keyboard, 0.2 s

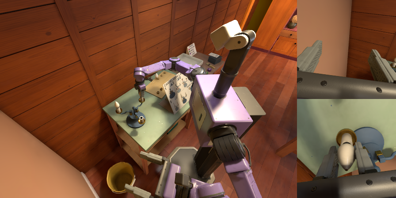R -90 789 811, -1 100 0, 47 1 -88, 36. L -52 455 133, -93 7 35, 36 13 92, 94. Base. Camera 1001, -3 72 69, 100 4 0

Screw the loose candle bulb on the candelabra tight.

R> q21 z8
